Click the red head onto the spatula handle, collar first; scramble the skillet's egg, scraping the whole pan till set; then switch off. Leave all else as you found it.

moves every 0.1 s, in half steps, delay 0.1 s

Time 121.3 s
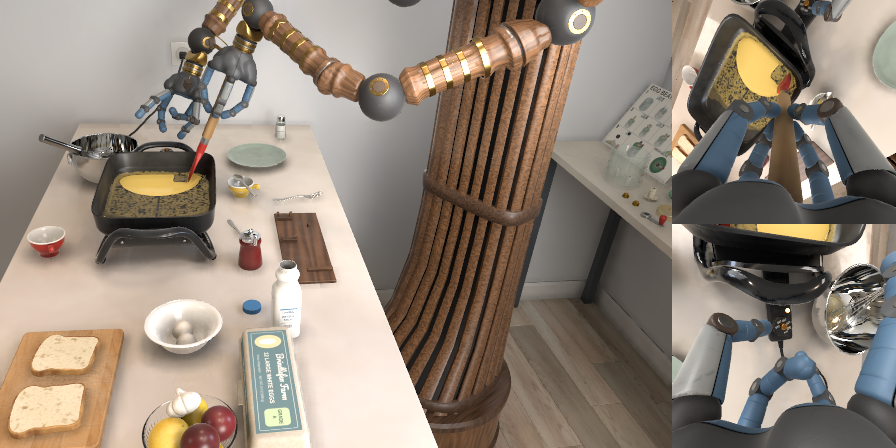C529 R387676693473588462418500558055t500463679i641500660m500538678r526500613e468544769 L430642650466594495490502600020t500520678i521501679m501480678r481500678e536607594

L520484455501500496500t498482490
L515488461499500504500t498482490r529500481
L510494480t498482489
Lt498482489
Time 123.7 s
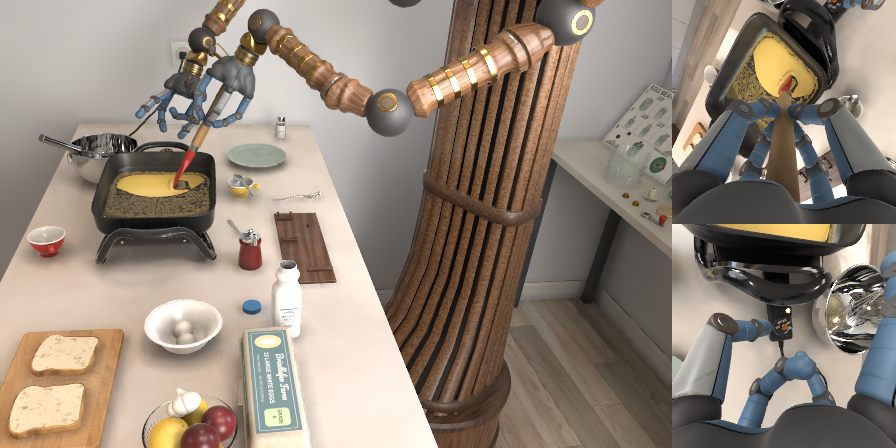C529 R388676693473588462418500558055t500463679i641500660m500538678r526500613e468543769 L425646640449585490489505599020t500520678i521501679m500480678r481500678e541613586

L411526482497500523500t498482489e487486523
L412518483498500516500t498482489e477472533
L425512480497500513500t498482489r530500480e477468530
L452508468498502509500t498482489
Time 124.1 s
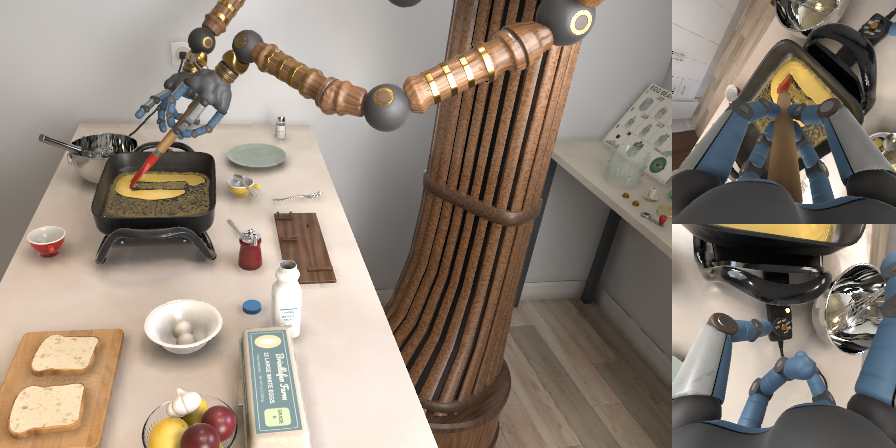C529 R387676693473588462418500558055t500463679i641500660m500538678r526500613e468544769 L405651636437576487487506599020t500520678i520501679m500480678r481500678e539612590

L481502453501500506500t498482489
L513498450t498482489r529501481
L539494462501500498500t498485491i475500485m500523486r525501484
L561490486500500493500t498487493i478500487m500520488r523501486
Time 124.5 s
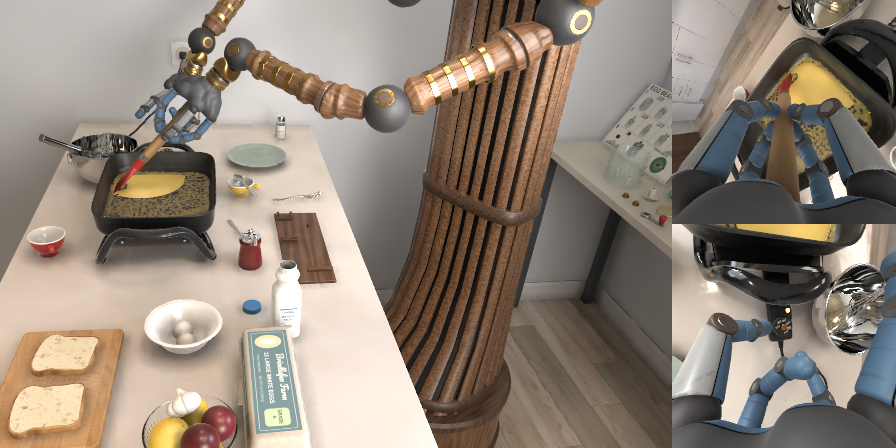C529 R387676693473588462418500558055t500463679i641500660m500538678r526500613e468543769 L402652627434574488487505599020t500520678i521501679m500480678r481500678e540612588

L580486508501500488500t498485491i475500485m500523486r526501483e518518476
L593478521502500484500t498483490i472500483m500525484r529500481e516514479
L595474520503500480500t498482489i471500482m500527483r530500480e508506486
L585468517505500471500t498482489e491484498
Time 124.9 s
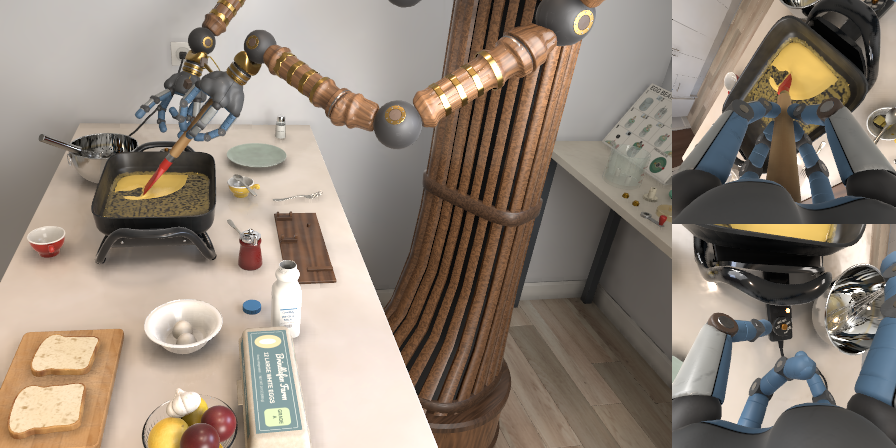C529 R387676693473588462418500558055t500463679i641500660m500538678r526500613e468544769 L420649628441580489488505599020t500520678i521501679m500480678r481500678e546618580

L570464514506500462500t498482490r529500481e473462512
L550464511508498460500t498482490e460448522
L532466504506498462500t498482489
L518474483506500466500t498482489i471499482r530501480
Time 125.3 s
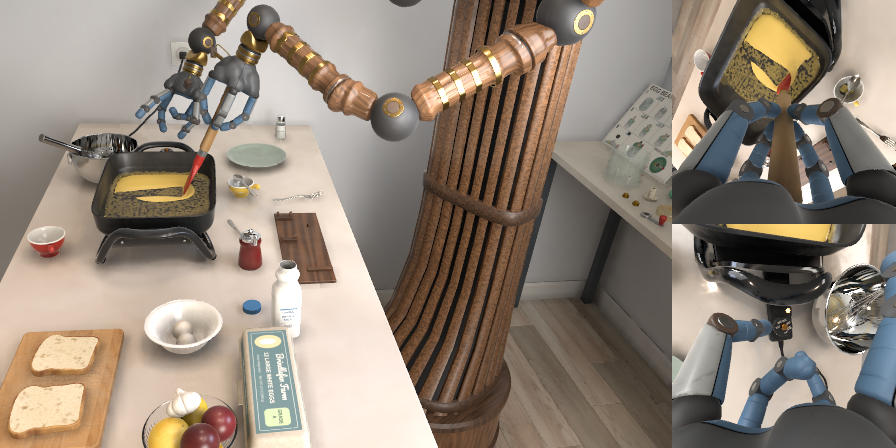C529 R387676693473588462418500558055t500463679i641500660m500538678r526500613e468544769 L433643631463592493489503599020t500520678i521501679m501480678r481500678e543613580

L508482466504500475500t498482489
L511488456501500496500t498482489
L516496459496500515500t498483490
L504514472494500528500t498482490r528500481
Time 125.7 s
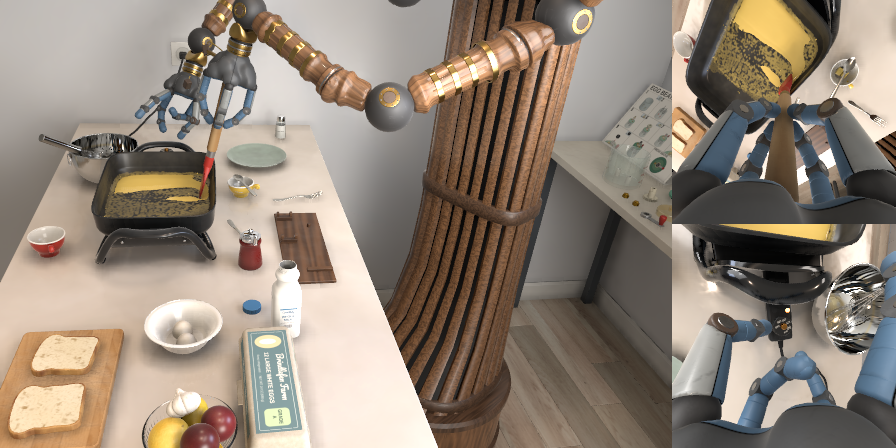C529 R387677693473588462418500558055t500463679i641500660m500538678r526500613e468543769 L435640623472596495489502599020t500520678i521501679m500480678r481500678e540608579

L483528489493500535500t498482490
L461538495493500535500t498482490r529500481e529540492
L439540494493500535500t498482489e518526499
L420534486494500531500t498482489e501508511
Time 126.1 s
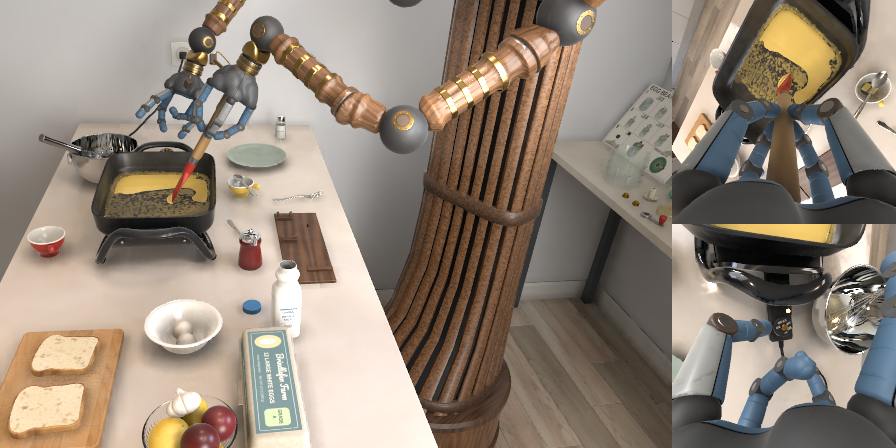C529 R388676693473588462418500558055t500463679i641500660m500538678r526500613e468544769 L429646620449586490488504599020t500520678i521501679m501480678r481500678e548618574

L409528483495500524500t498482489e484488521
L411518482497500518500t498482490e472474526
L425512480499500512500t498483490e474472528
L452506468498502509500t498483490e483480512
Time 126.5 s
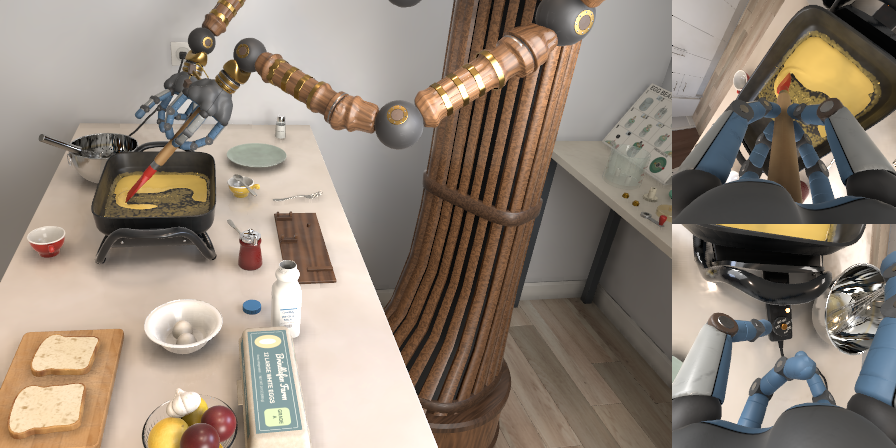C529 R387676693473588462418500558055t500463679i641500660m500538678r526500613e468544769 L408652616437576487487506599020t500520678i520501679m500480678r481500678e546617577

L480502457t498482490e498492493
L511496453t498482490e510504477
L536492462501500498500t498483490e519512472
L561490486502500494500t498482490e524518475
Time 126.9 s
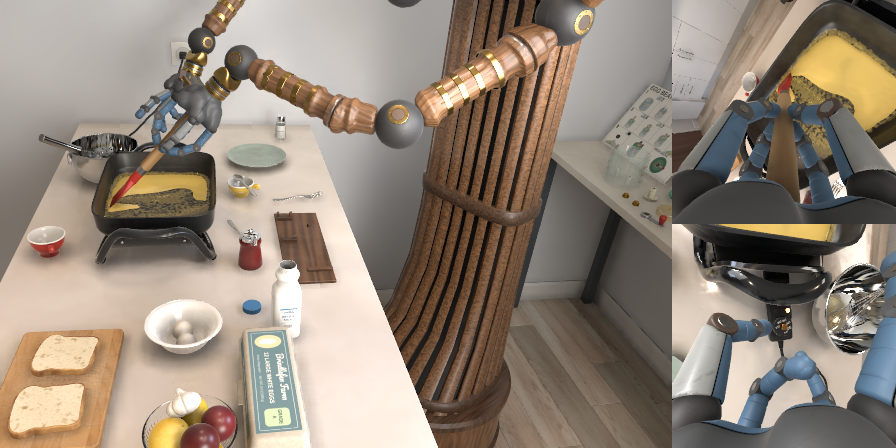C529 R387676693473588462418500558055t500463679i641500660m500538678r526500613e468543769 L406652607435575488488506599020t500520678i521501679m500480678r481500678e546616575

L578486510502500491500t498482490e523520480
L593480521502498484500t498482489e519516485
L597474522504498478500t498482489e510506490
L585468517505500471500t498482489e490484497
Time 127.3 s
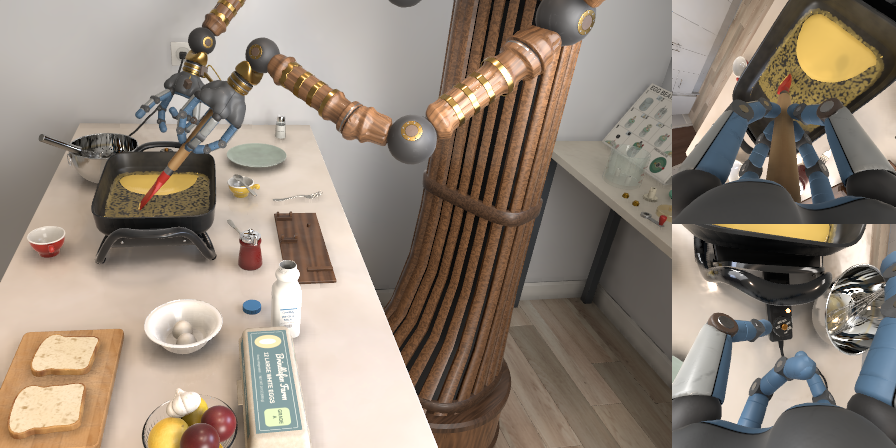C529 R388676693473588462418500558055t500463679i641500660m500538678r526500613e468544769 L423649609441580489488505599020t500520678i521501679m500480678r481500678e553622569

L569464512505500464500t498483490e469462504
L549464512508500460500t498483490
L530466503508500460500t498482490
L517474485506500466500t498482490
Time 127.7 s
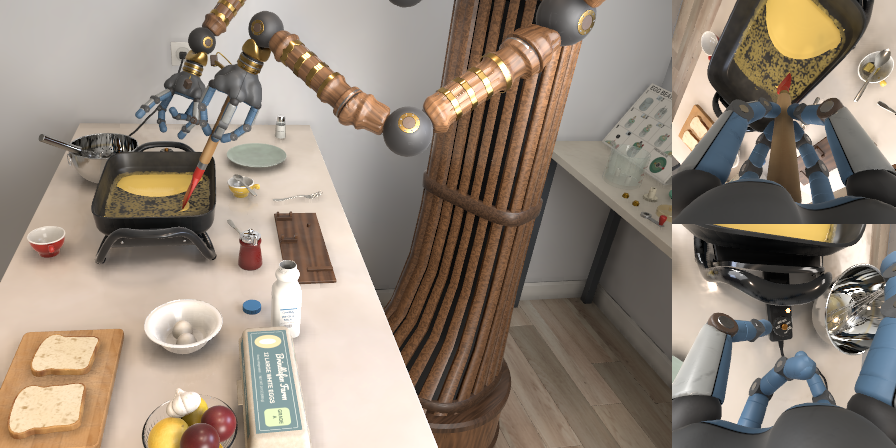C529 R387676693473588462418500558055t500463679i641500660m500538678r526500613e468544769 L437643611463593493489503599020t500520678i520501679m500480678r481500678e550617568

L510482465504500475500t498483490r529501481
L513488457501500496500t498482490
L519492459499498512500t498482490r530501480
L515494477497498510500t498485491i475500485m499523486r525500484
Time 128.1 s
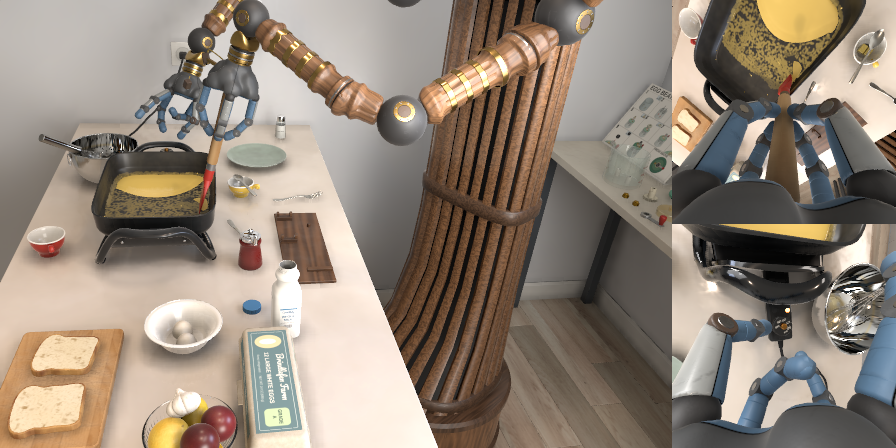C529 R387677693473588462418500558055t500463679i641500660m500538678r526500613e468543769 L439640604472596495490502599020t500520678i521501679m500480678r481500678e546611567

Lt498487493i478500488m499520489r522500487
L502496504t498485491i475500485m500523486r526500483
L502498504500500500500t498483490i472500483m500526484r529500481
Lt498482490i471500482m499527483r530500480
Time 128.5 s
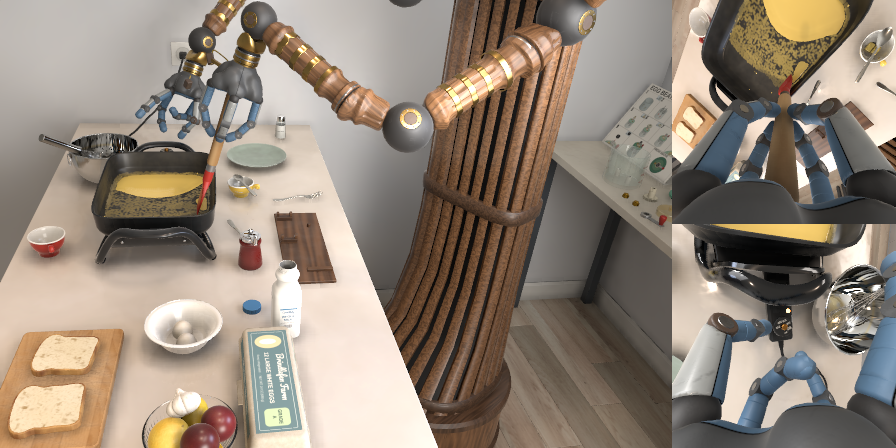C529 R388676693473588462418500558055t500463679i641500660m500538678r526500613e468544769 L440639602470595494489503599020t500520678i521501679m501480678r481500678e549613565

Lt498482490
L504498498500500503500t498482490r529501481
L494512498496500515500t498482490e512514494
L481530495494500528500t498482490e530534490
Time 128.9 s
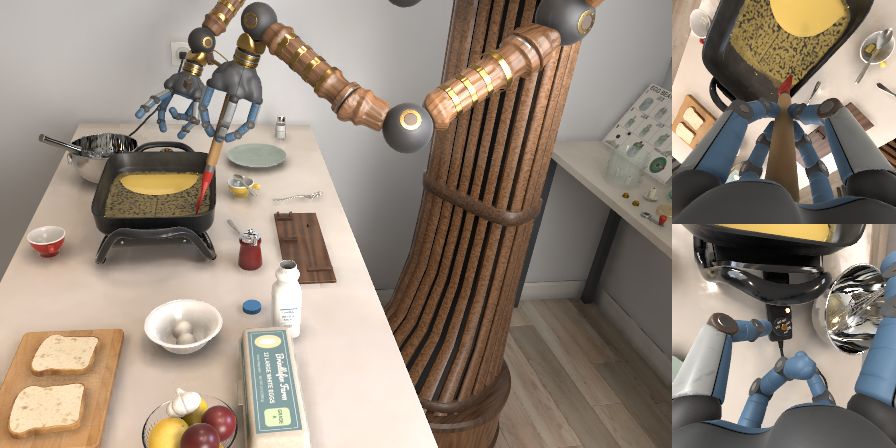C529 R387676693473588462418500558055t500463679i641500660m500538678r526500613e468544769 L440640602467594494489503599020t500520678i521501679m500480678r481500678e549614565

L465540493493502535500t498482490e534544496
L447540490492502537500t498482490e528540504
L424538487493500532500t498482489e507518513
L409530483496500525500t498482489r529500481e484494521
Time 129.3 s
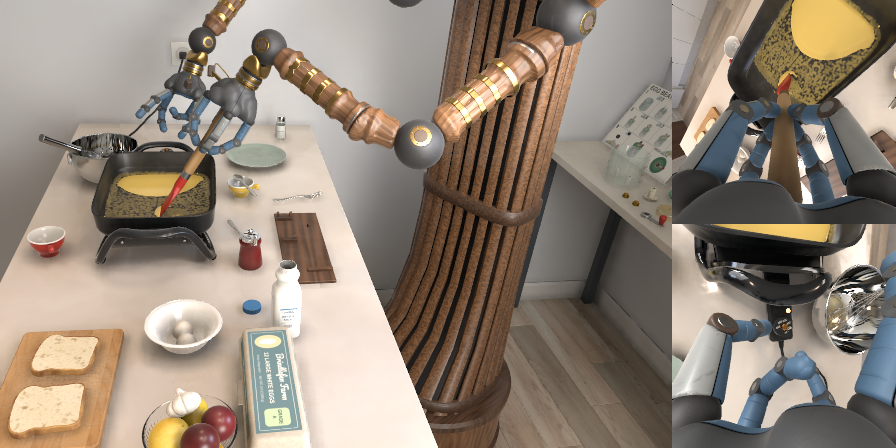C529 R388676693473588462418500558055t500463679i641500660m500538678r526500613e468544769 L429648600445583489488505599020t500520678i521501679m500481678r481500678e556622563

L411520482497500518500t498482489e472478524
L421514482497500513500t498482490e466472524
L445506470500500510500t498482490m500527483e477478513
L474502458500500507500t498482490e492488497
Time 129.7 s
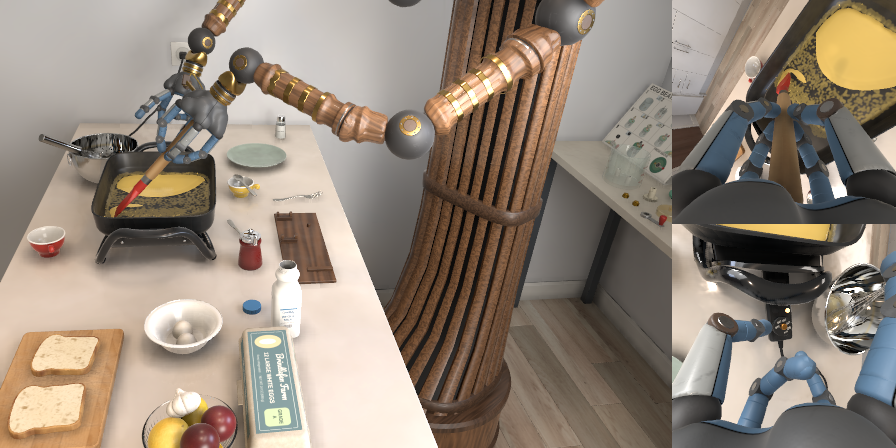C529 R387677693473588462418500558055t500463679i641500660m500538678r526500613e468544769 L409652596436576487487506599020t500520678i520501679m500480678r481500678e551618568

L507498452t498482490
L532494459501500498500t498482489
L557492481502500494500t498484491i474500484m500524485r527500483
L576486506502500491500t498483490i473500483m500525484r528500482
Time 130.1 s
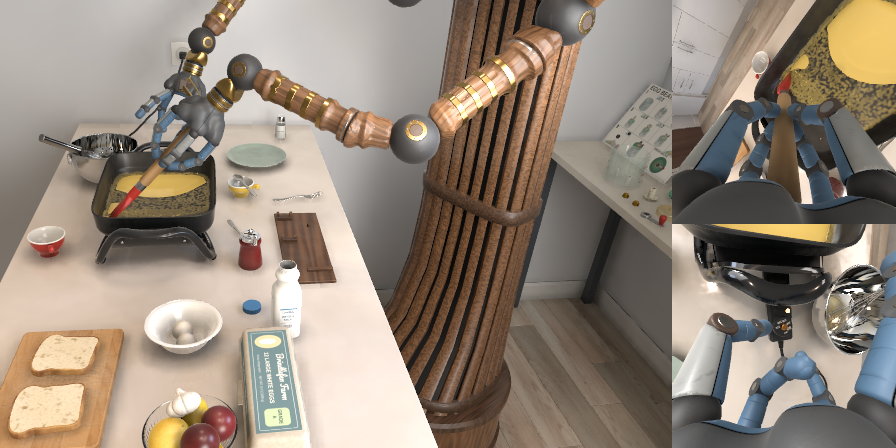C529 R388676693473588462418500558055t500463679i641500660m500538678r526500613e468543769 L411652586435575487487506599020t500520678i521501679m500480678r481500678e554619564

L589480518501500486500t498482489i471500482m500527483r530500480e525516481
L597476522503500480500t498482489e516504482
L589470518505500471500t498482490r529501481e496484489
L575464514507500465500t498482490e472464496
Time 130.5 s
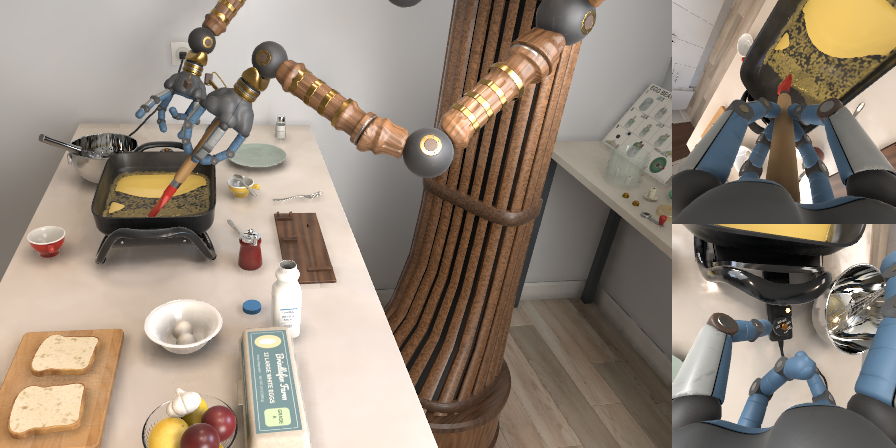C529 R388676693473588462418500558055t500463679i641500660m500538678r526500613e468544769 L431648590444582489488505599020t500520678i520501679m500480678r481500678e561625559

L551464512508500460500t498482490e454446505
L534466506508500460500t498482489r529500481e444438510
L520474487506500469500t498482489
L512484469503500480500t498482489
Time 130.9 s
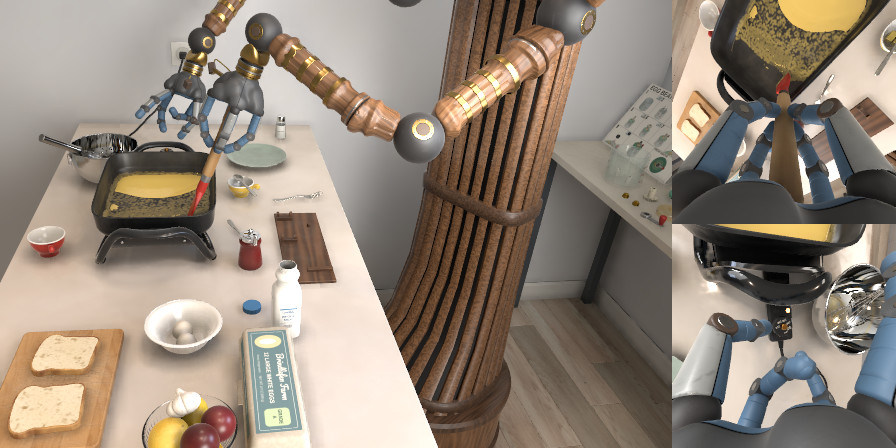C529 R387676693473588462418500558055t500463679i641500660m500538678r526500613e468544769 L442641591467594494489503599020t500520678i520501679m500481678r481500678e555616558

L511490456500500497500t498482490
L511496456497500513500t498483490r530501480
L500512470495500524500t498483490i471499482r529501481
L483524487494500528500t498482490
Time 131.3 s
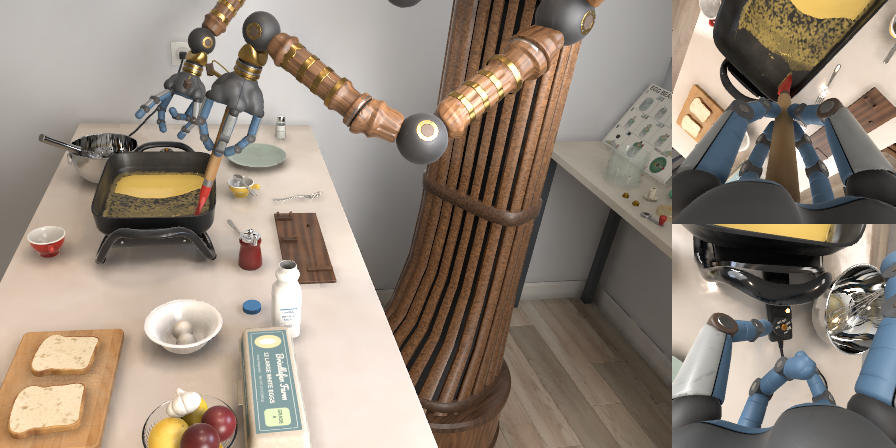C529 R387676693473588462418500558055t500463679i641500660m500538678r526500613e468544769 L443641582466594493489503599020t500520678i521501679m501480678r481500678e556615555

L465534496494500531500t498482490e530538503
L449538494494500534500t498482490e525534507
L435534490495500529500t498482490e507518513
L424524484496500522500t498482489e484498518
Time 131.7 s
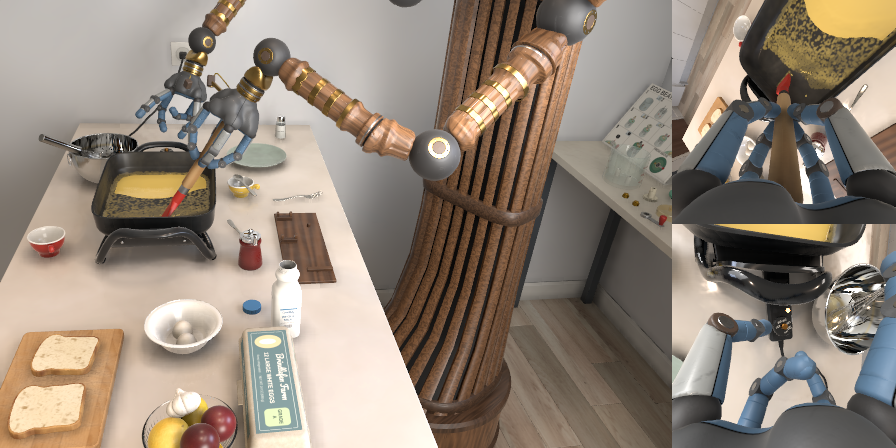C529 R388676693473588462418500558055t500463679i641500660m500538678r526500613e468544769 L432648580445583489488505599020t500520678i520501679m500481678r481500678e564624555

L424516484497500518500t498482489e471484518
L431512488497500513500t498482489e468478518
L450506489498500509500t498482489
L471502495t498482490r529500481
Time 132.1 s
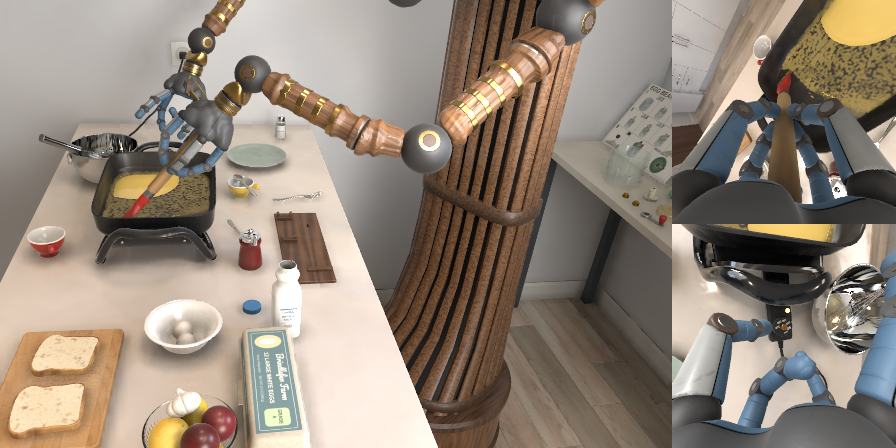C529 R387676693473588462418500558055t500463679i641500660m500538678r526500613e468544769 L416652577437576487488506599020t500520678i520501679m500480678r481500678e560622558

L497502498t498483490
L516504502t498483490r528500482
L541498506501500496500t498483490
L561488512502500491500t498483490
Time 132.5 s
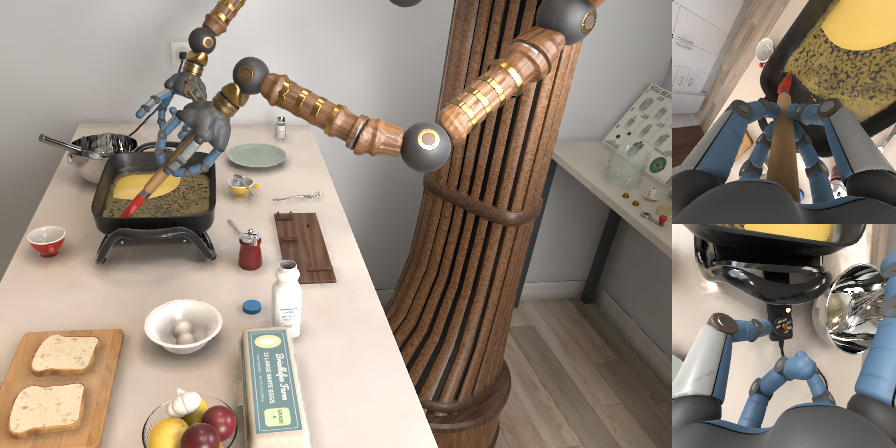C529 R387676693473588462418500558055t500463679i641500660m500538678r526500613e468544769 L416652577436576488488506599020t500520678i520500679m500480678r481500678e559622559

L579480515503500487500t498483490i472500483r529500481e519510485
L587478519503500482500t498483490e515502484
L581472517504500475500t498483490e496486489
L566468513504500468500t498483490e475466493
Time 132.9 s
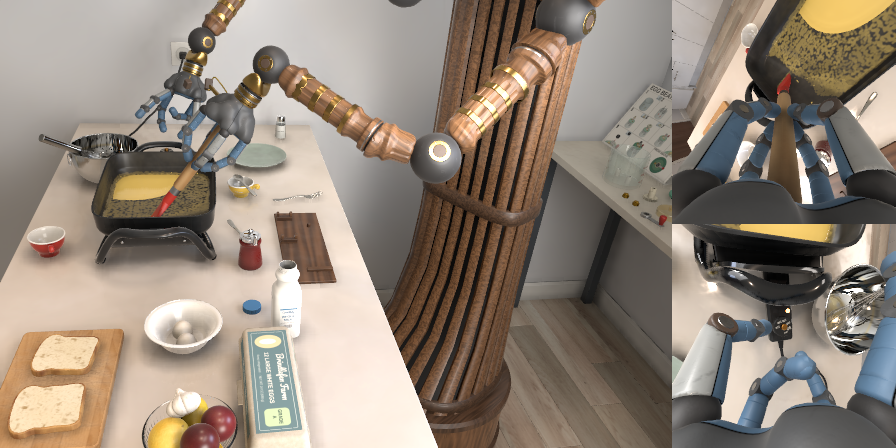C529 R388676693473588462418500558055t500463679i641500660m500538678r526500613e468544769 L433648580444582489488505599020t500520678i520501679m500480678r481500678e565626555

L547468508507500465500t498483490e458452498
L532472507507498465500t498483490e451446505
L517474521506498469500t498483490e444444517
L504476538505500474500t498483490r530500480e442446529
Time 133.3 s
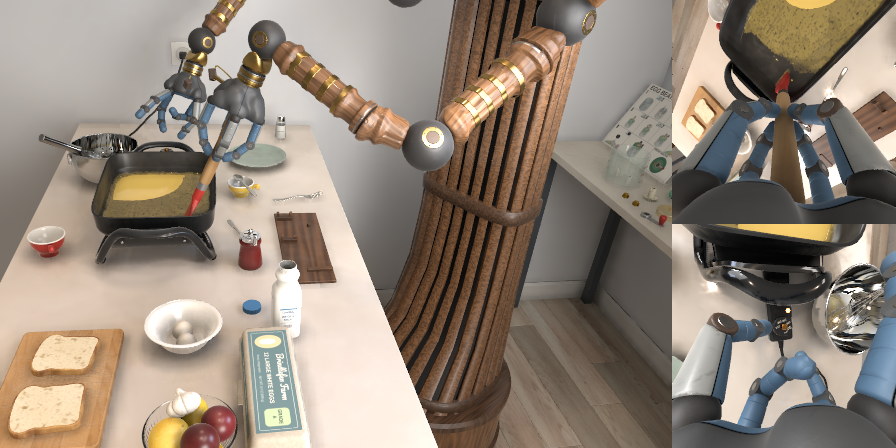C529 R387676693473588462418500558055t500463679i641500660m500538678r526500613e468544769 L442643582465593493489504599020t500520678i520501679m500480678r481500678e559619554

L501482548501500488500t498483490e460468530
L502486547499500502500t498483490
L504492528499500504500t498483490r529500481
Lt498487493i478500488m500521488r523500486
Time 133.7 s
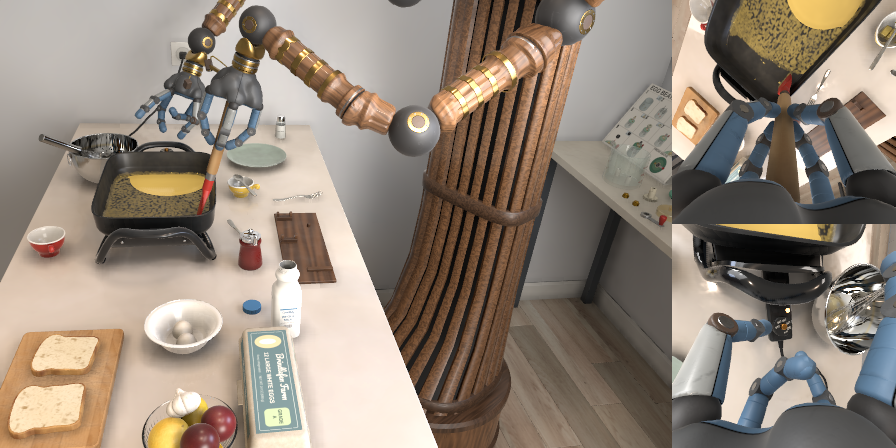C529 R387676693473588462418500558055t500463679i641500660m500538678r526500613e468544769 L442640592471595493489504599020t500520678i521501679m500480678r481500678e552613559

L504496498t498487493m500520488
Lt498485492i475500485m500523486r526500483
Lt498483490i472500483m500526484r529500481
Lt498482490i471500482m499527483r530500480
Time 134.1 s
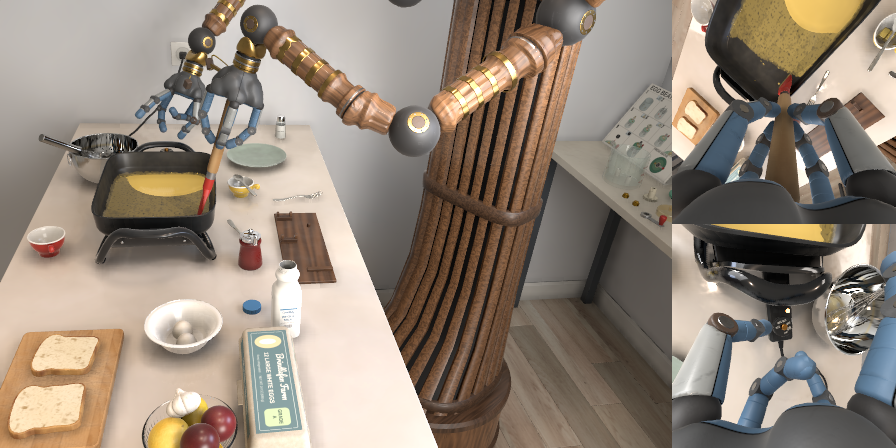C529 R387676693473588462418500558055t500463679i641500660m500538678r526500613e468544769 L442640592470595494489503599020t500521678i521501679m501480678r481500678e552613559

Lt498482490
L502496501500500503500t498482490
L502498501t498482490r529500481
Lt498482490
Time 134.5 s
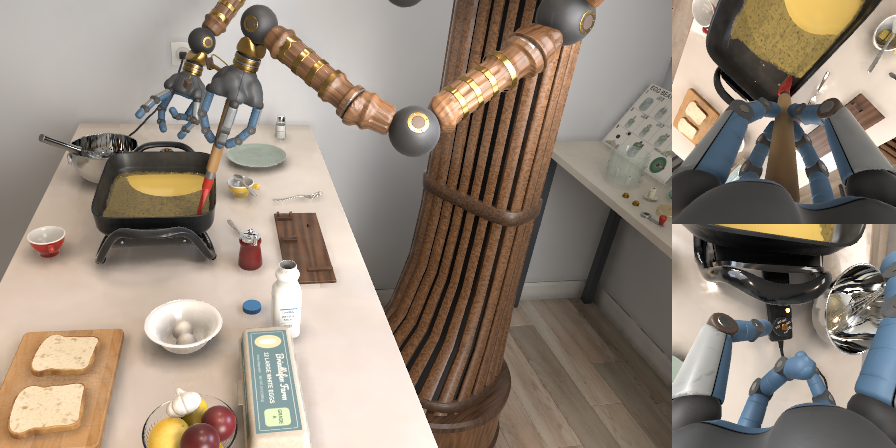C529 R387676693473588462418500558055t500463679i641500660m500538678r526500613e468544769 L442639592470595494489503599020t500520678i521501679m501481678r481500678e552613559

Lt498482490
Lt498482490
Lt498482490
Lt498482490i471499482
